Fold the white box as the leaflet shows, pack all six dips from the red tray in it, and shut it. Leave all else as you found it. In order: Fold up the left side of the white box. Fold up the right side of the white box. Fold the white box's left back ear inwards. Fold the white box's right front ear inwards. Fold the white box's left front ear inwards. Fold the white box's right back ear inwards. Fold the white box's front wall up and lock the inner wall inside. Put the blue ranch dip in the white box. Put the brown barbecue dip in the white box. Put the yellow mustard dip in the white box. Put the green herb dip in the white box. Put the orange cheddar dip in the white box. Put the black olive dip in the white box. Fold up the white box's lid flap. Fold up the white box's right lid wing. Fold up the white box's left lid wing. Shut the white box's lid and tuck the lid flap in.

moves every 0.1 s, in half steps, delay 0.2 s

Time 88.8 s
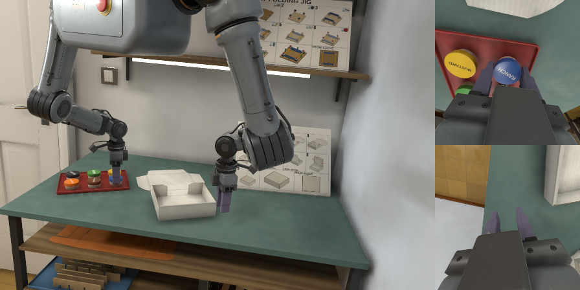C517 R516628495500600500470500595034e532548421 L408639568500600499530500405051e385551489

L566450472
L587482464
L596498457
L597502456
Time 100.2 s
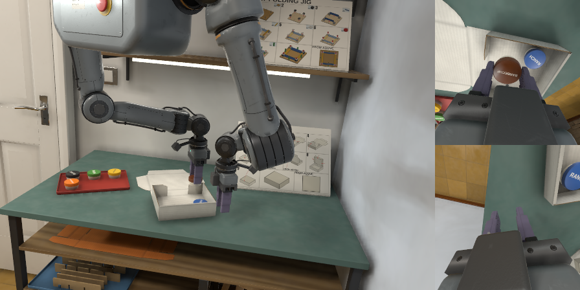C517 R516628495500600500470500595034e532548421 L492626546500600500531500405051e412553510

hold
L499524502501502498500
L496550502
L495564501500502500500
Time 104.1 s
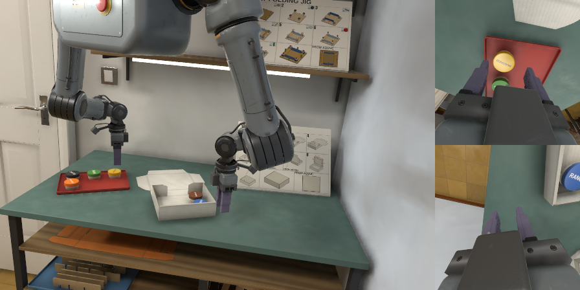C517 R515628495500600500470500595034e532548421 L402631588500600500530500405070e388553507

L500500500
hold
hold
hold
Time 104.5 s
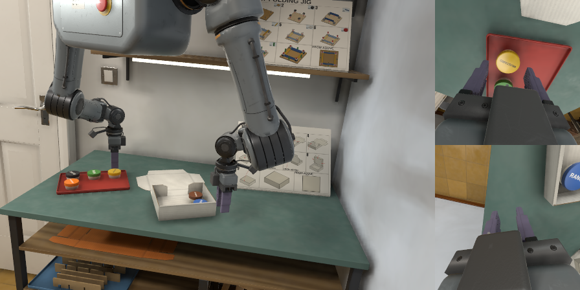C517 R516628495500600500470500595034e532548421 L401633588500600500530500405070e387552507

L503518499500500500497
L501538498
L499544497
L501540498
L501524498500500500497
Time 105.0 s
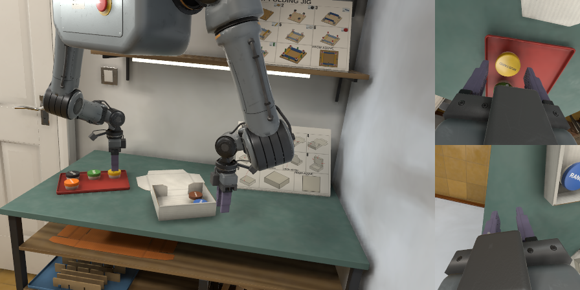C517 R516628495500600500470500595034e532548421 L401639588500600500530500405070e384552510

L500508500
L499500502500498500497
hold
L500500500500500500497
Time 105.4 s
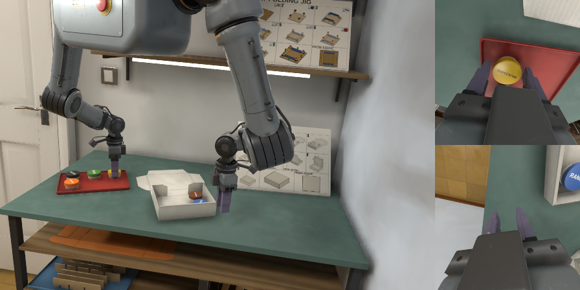C517 R516628495500600500470500595034e532548421 L401643588500600500531500405061e384551511

hold
L500500500500500500497
hold
L500500500500500500497
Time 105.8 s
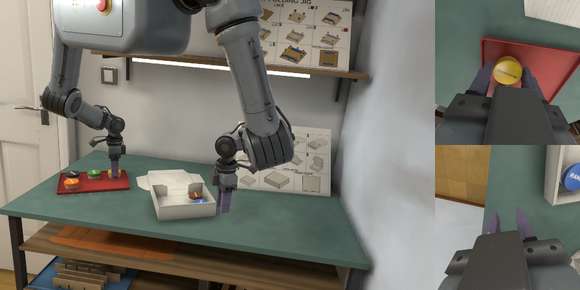C517 R516628495500600500470500595034e532548421 L401643588500600500531500405055e384551511

hold
L500500500500500500497
hold
L500500500500500500497
L500500500500500500497
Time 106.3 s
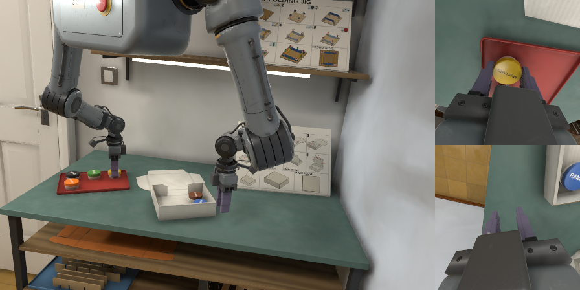C517 R516628495500600500470500595034e532548421 L401643588500600500531500405052e384551511

L500500500500500500497
L502494501500500500497
L502472501
L504448498500500500497
L512428491
L524422480
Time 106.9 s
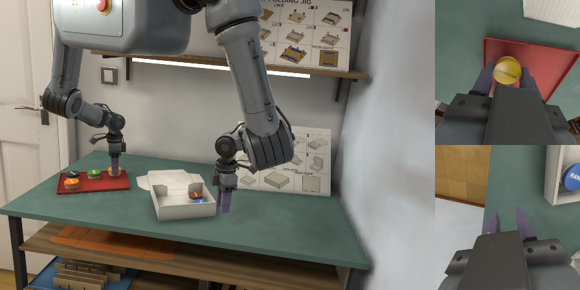C517 R516628495500600500470500595034e532548421 L402637588500600500530500405052e385552508

L549448462
L570478446
L579494438
L579500438
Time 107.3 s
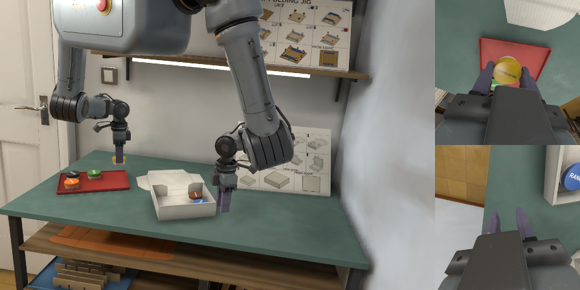C517 R516628495500600500470500595034e532548421 L412625580500600500531500405052e394554498

L581502439
L581502439
L579502438
L579502438
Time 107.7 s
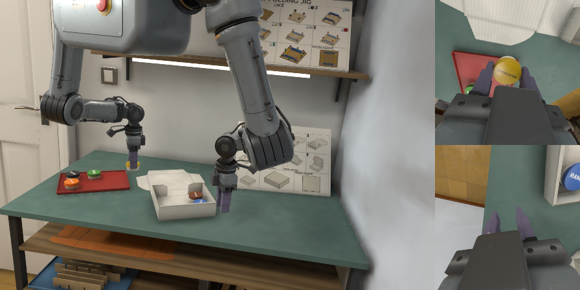C517 R516628495500600500470500595034e532548421 L430626566500600500531500405052e391553491

L580500441
L580500441
L578500440
L579500438
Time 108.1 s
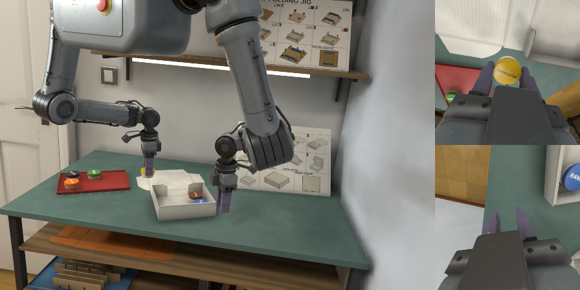C517 R516628495500600500470500595034e532548421 L447626553500600500531500405052e387552491

L581502439
L580502441
L580500441
L578500440
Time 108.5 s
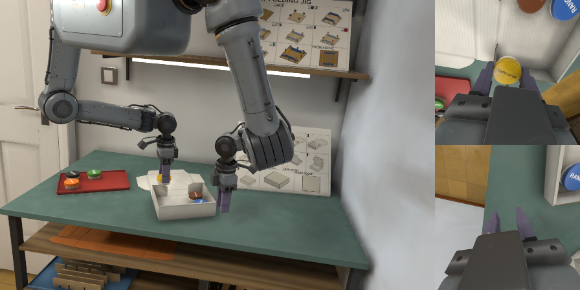C517 R516628495500600500470500595034e532548421 L465626539500600500531500405052e389553497

L574500444
L561500453
L535500472
L511500493
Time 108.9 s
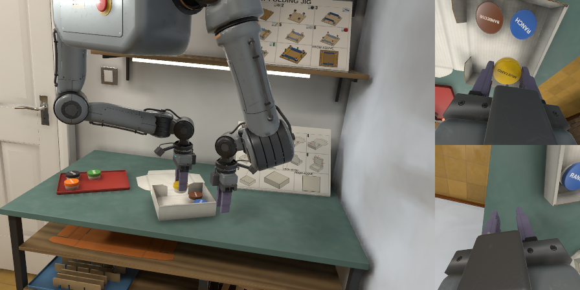C517 R516628495500600500470500595034e532548421 L481626527500600500531500405052e397554502

hold
hold
L501522498
L501548498
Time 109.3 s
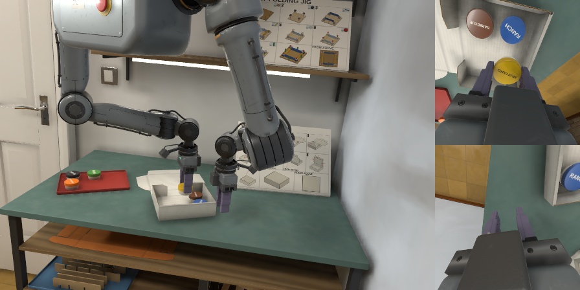C517 R516628495500600500470500595034e532548421 L483626526500600500531500405052e398554502

L499564502
L499566502
L500550500
L500530500501500498509
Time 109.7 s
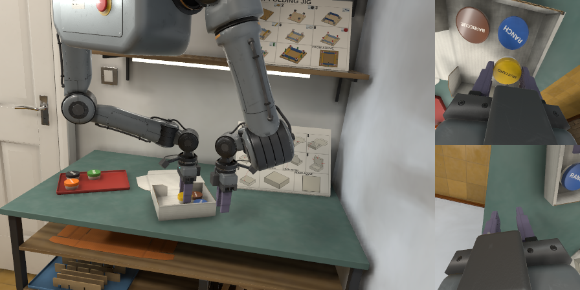C517 R516628495500600500470500595034e532548421 L483639526500600500531500405052e400554506

L500514500
hold
hold
L500500500
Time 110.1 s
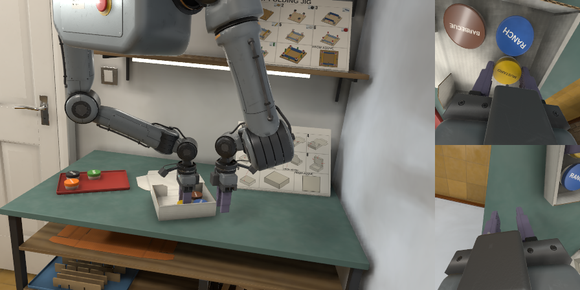C517 R516628495500600500470500595034e532548421 L483644526500600500531500405057e401554507

L500502500
hold
hold
hold
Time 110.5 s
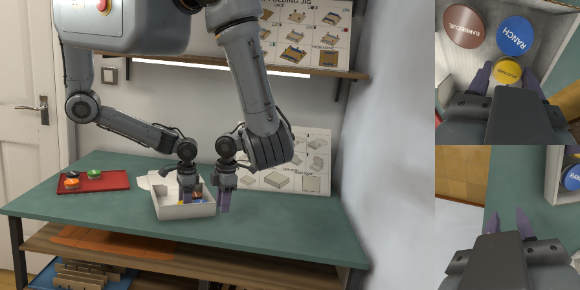C517 R516628495500600500470500595034e532548421 L483644526501600500531500405061e401554508

L500496500
L500490500
L500464500
L496438502499500502509
L476432513
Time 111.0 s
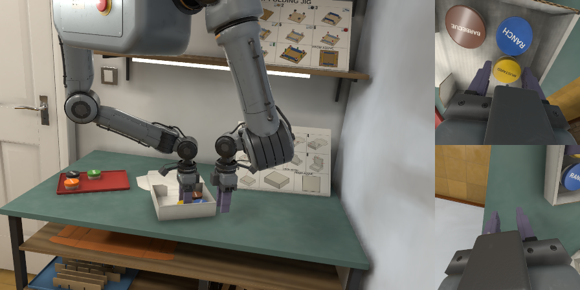C517 R516628495500600500470500595034e532548421 L483640526501600500531500405061e400554507

L451440527
L426466537
L414490546
L407500549502500501500
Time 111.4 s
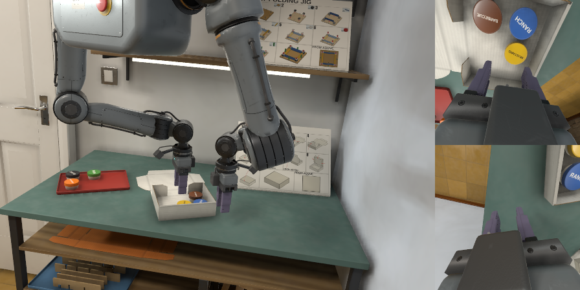C517 R516628495500600500470500595034e532548421 L473627531500600500531500405069e391553500

L406500551
L409500550
L409502550
L409502550
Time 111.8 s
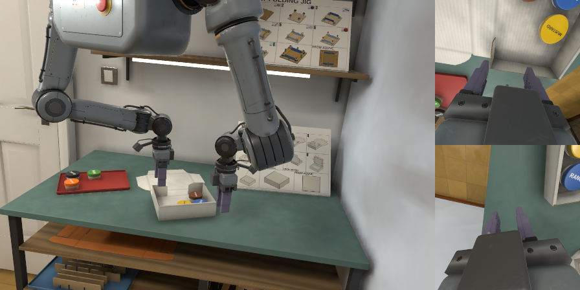C517 R516628495500600500470500595034e532548421 L450627543500600500530500405070e382551492

L409500550
L410500548
L409500550
L409500550
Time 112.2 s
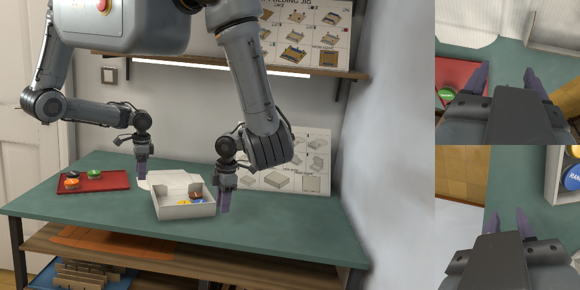C517 R516628495500600500470500595034e532548421 L432628553500600500530500405070e382550485

L409500550e517506510
L409500550e513508522
L408498552e510508530
L409500550e506506536
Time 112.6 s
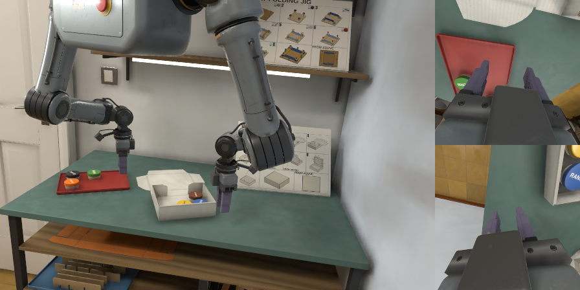C517 R516628495500600500470500595034e532548421 L412628564500600500530500405070e386551487

L410500548e496504545
L409500550
L413504548
L437522534
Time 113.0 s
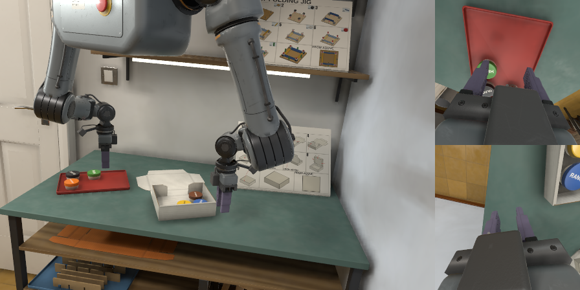C517 R516628495500600500470500595034e532548421 L391628575500600500531500405070e385552496

L463536519
L482528506
hold
L502500501
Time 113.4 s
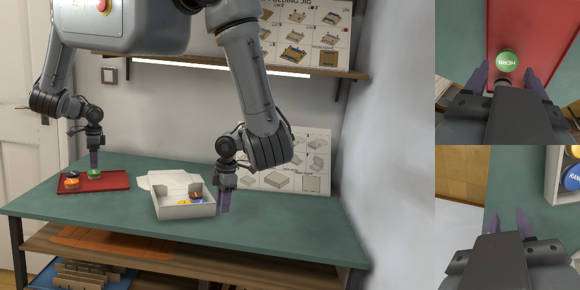C517 R515628495500600500470500595034e532548421 L381633580500600500530500405070e377550502

hold
L502502501500500500497
L502520501
L503538502
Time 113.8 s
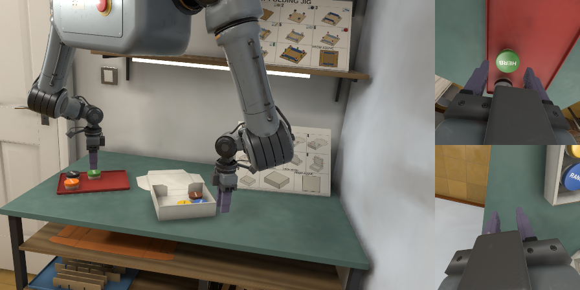C517 R516628495500600500470500595034e532548421 L381633581500600500530500405070e377550502

L502544501
L500540500500500500497
L499524497
L500508500500500500497
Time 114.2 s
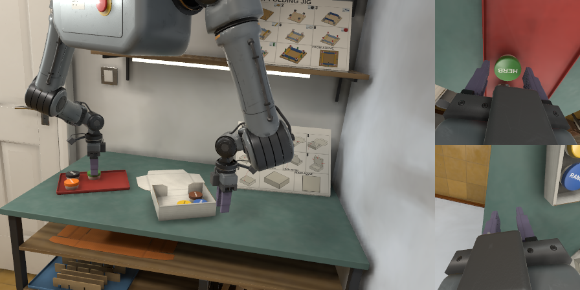C517 R516628495500600500470500595034e532548421 L382643581500600500531500405064e374549505

hold
L502498501500500500497
L500498500
L500500500500500500497
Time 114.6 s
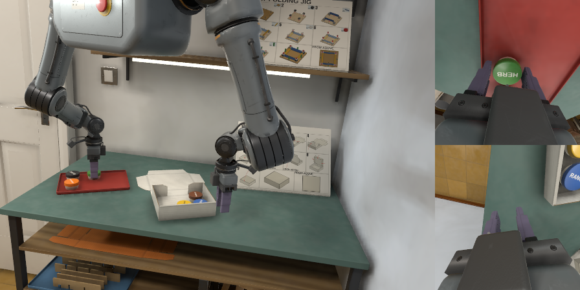C517 R516628495500600500470500595034e532548421 L382643581500600500530500405058e374549505

hold
L500500500500500500497
hold
L500500500500500500497
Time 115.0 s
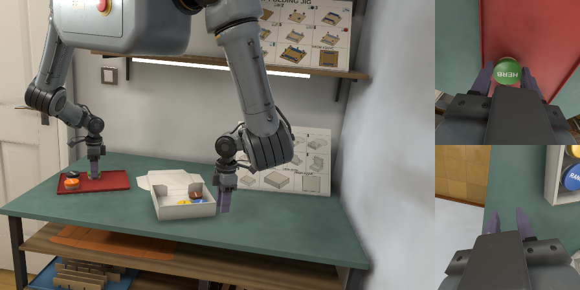C517 R516628495500600500470500595034e532548421 L382643581500600500530500405052e374549505

hold
L500496500500500500497
L500472500500500500497
L503444499500500500497
L514426492501500498497
L530422481e567518470
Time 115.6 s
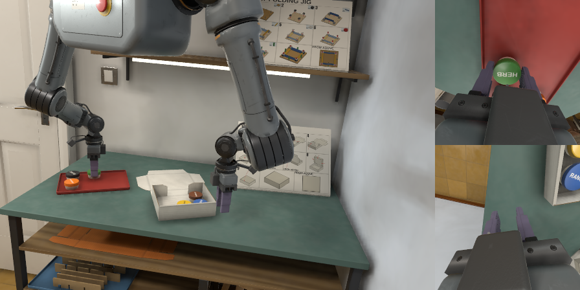C517 R516628495500600500470500595034e532548421 L382639581500600500530500405051e376550503

L553448462500500500497
L577480446
L584498439497500501500
L585502441
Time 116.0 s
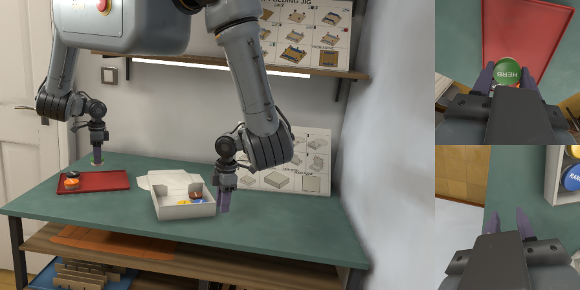C517 R516628495500600500470500595034e532548421 L391625575500600501531501405051e387552494

L586502442
L586502442
L585502441
L584500443
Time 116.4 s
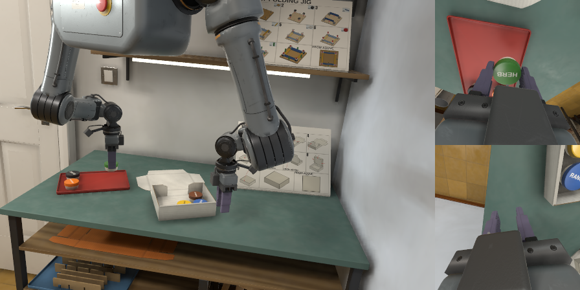C517 R516628495500600500470500595034e532548421 L410626562500600500531500405051e386550483

L584500443
L586500442
L586502442
L585502441
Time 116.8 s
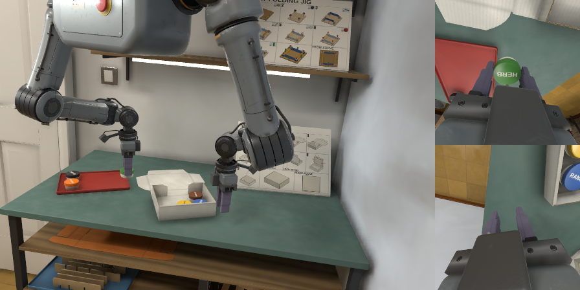C517 R516628495500600500470500595034e532548421 L429626549500600500531500405051e379548482

L585500441
L586500440
L585500441
L584500443
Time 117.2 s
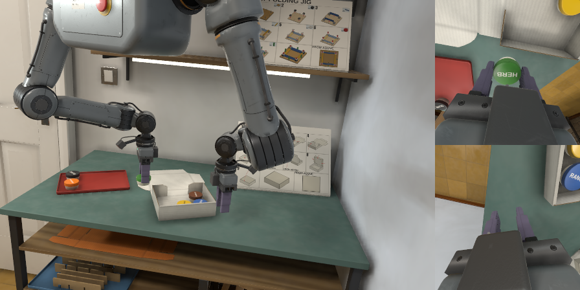C517 R516628495500600500470500595034e532548421 L448626536500600500531500405051e376549490

L579502447
L567500454
L540500473
L512500491
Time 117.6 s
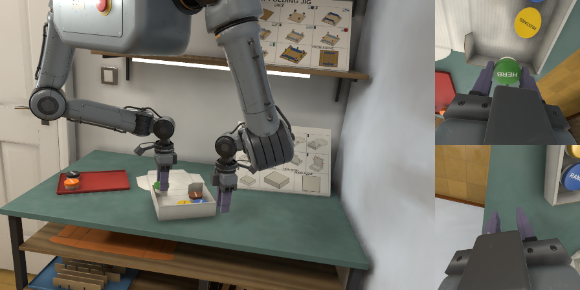C517 R516628495500600500470500595034e532548421 L467626522500600500531500405051e383552498

hold
hold
L498524499
L498550499
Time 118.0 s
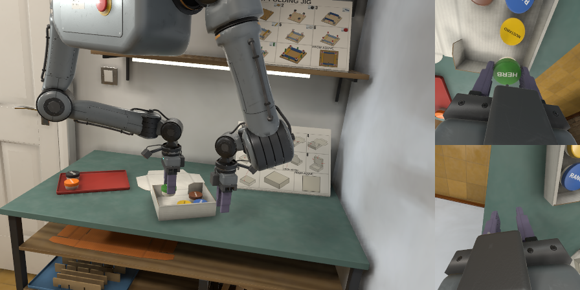C517 R515628495500600500470500595034e532548421 L469626521500600500531500405051e384552499

L497564501
L502564501
L500550500
L500530500501500498510
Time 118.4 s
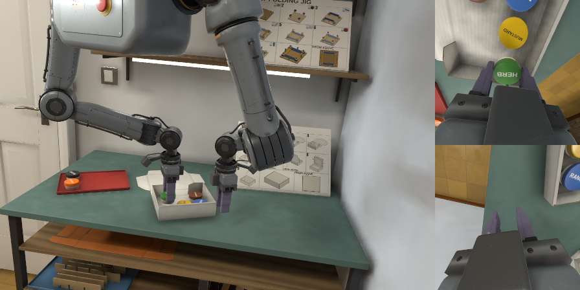C517 R516628495500600500470500595034e532548421 L468638521500600500531500405051e386552504

L500514500
L500504500
hold
L500500500
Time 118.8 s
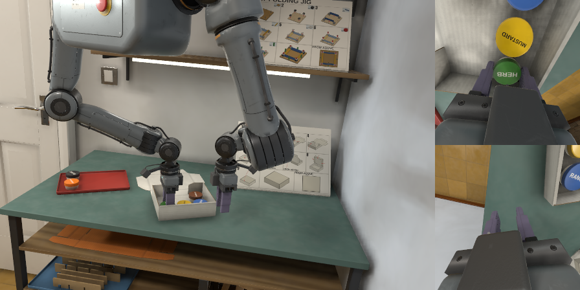C517 R516628495500600500470500595034e532548421 L469644521501600500531500405055e387553505

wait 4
L500498500
L500490500
L500462500
L495436501499500502509
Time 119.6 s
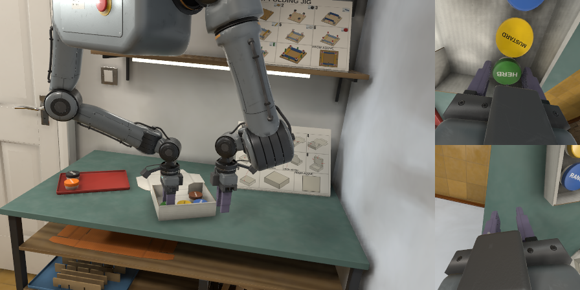C517 R516628495500600500470500595034e532548421 L469643521501600500531500405061e387553505

L471432508
L446442516
L419466526
L404490531
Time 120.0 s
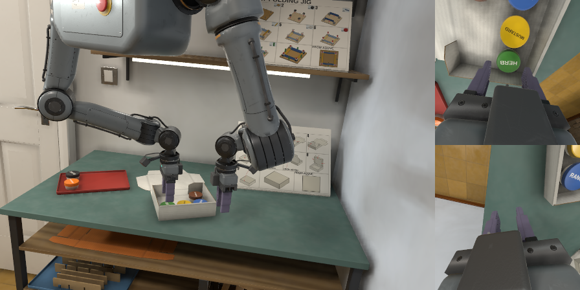C517 R516628495500600500470500595034e532548421 L465630522500600500531499405069e380551498

L399500532
L400502533
L400502533
L401500532e465476465
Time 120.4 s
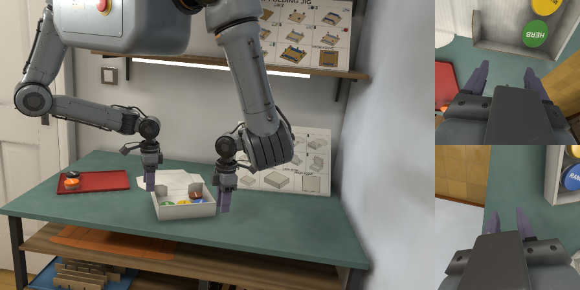C517 R516628495500600500470500595034e532548421 L444627529500600499531499405070e368545487

L400500530e472478469
L399500535e482482468
L401500532e488486474
L401500532e485488486
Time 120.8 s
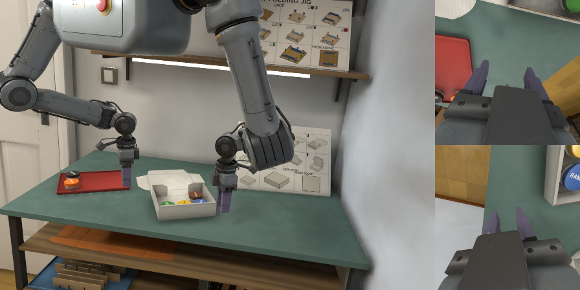C517 R516628495500600500470500595034e532548421 L421628536500600500531500405070e363540479

L400500533e480488498
L400500533e474488508
L402500534e471486513
L400500533e467484515
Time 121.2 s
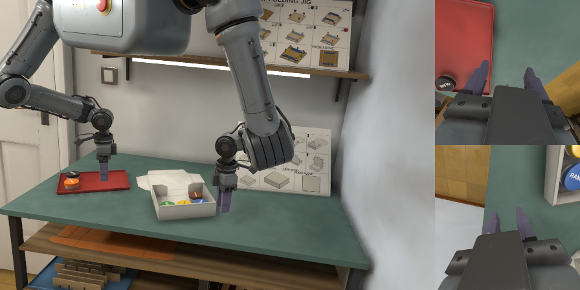C517 R516628495500600500470500595034e532548421 L399628543500600500531500405070e359538478

L401502532e465482519
L407506530e469484521
L432522524
L461536514
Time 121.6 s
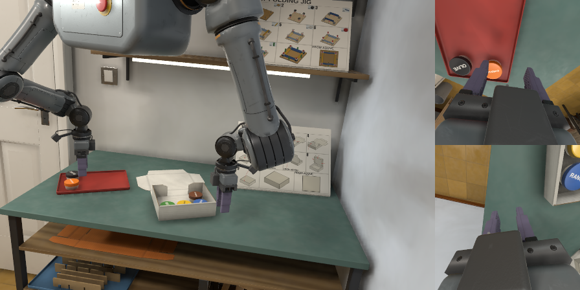C517 R516628495500600500470500595034e532548421 L377628551500600500531500405070e352534483

L484526504
L495508501502500501500
hold
L503500499
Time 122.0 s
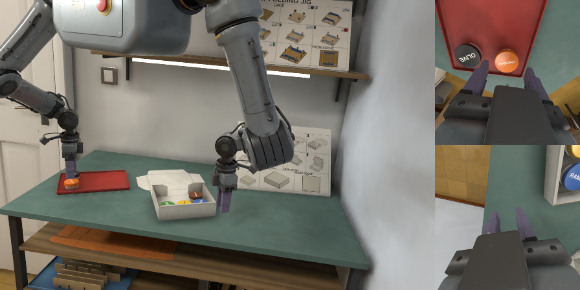C517 R516628495500600500470500595034e532548421 L369633553500600500531500405070e350534485

hold
hold
L500520500500500500497
L502540501
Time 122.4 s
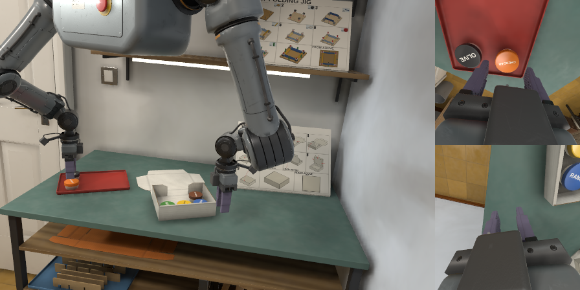C517 R516628495500600500470500595034e532548421 L369633553500600500531500405070e351534485

L502544501
L499540502
L499524502500500500497
L500508500
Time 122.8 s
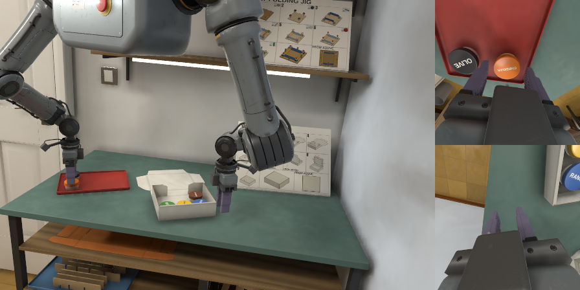C517 R516628495500600500470500595034e532548421 L369641554500600500531500405067e352536488

L498500499500500500497
hold
L500500500500500500497
hold
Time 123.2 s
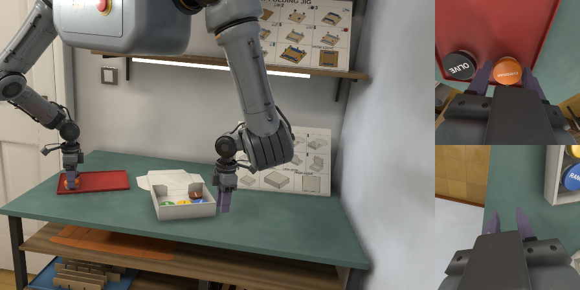C517 R516628495500600500470500595034e532548421 L369643554500600500531500405061e352536488

L501500498500500500497
hold
L500500500500500500497
hold
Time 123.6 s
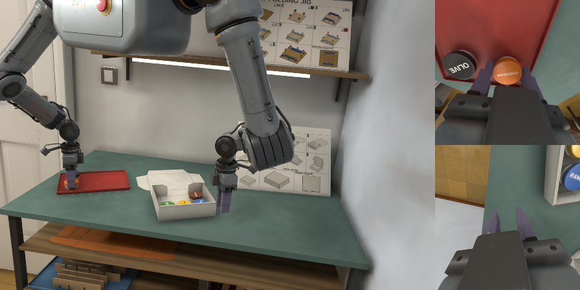C517 R516628495500600500470500595034e532548421 L369643554500600500531500405055e352536488

L500500500500500500497
hold
L500500500500500500497
L500500500500500500497
L500500500500500500497
L500494500500500500497
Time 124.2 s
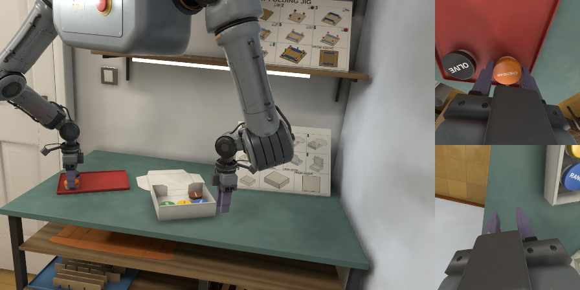C517 R516628495500600500470500595034e532548421 L369643554500600500531500405052e352536488

L500470500
L503444499500500500497
L519426500
L540422496e507502481
L570450493e524516487
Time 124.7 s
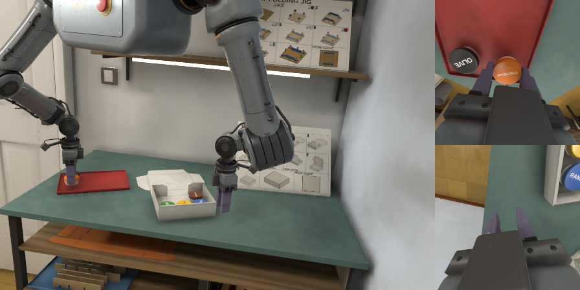C517 R515628495500600500470500595034e532548421 L370635553500600500531500405052e351534485

L594482491e537526497
L607496490e541530502
L608500488e546530502
L605502489e547528503
